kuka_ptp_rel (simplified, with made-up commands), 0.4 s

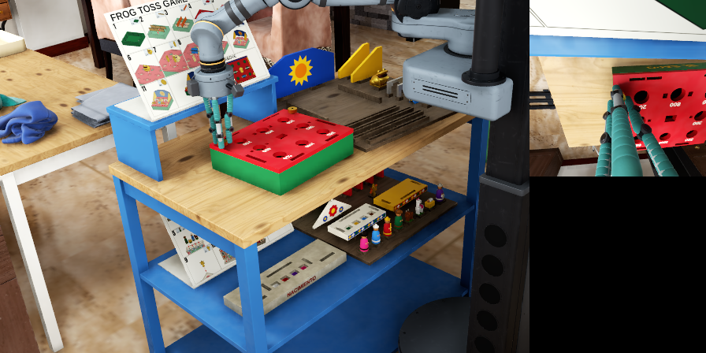R joints -17 -30 72 49 -19 69 -16, 552 414 96, 0 0 -100, 70 -72 0, 25. Torso joints 849. Base. Camera -752 1366 816, 68 -57 -46, -67 -74 -8

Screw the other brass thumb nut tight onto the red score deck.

PTP_REL {A1 1.63, A2 -1.98, A3 0.83, A4 -1.34, A5 -0.17, A6 0.59, A7 45.19}
GRIP(0.2)
SET_torso({t1 2.3})
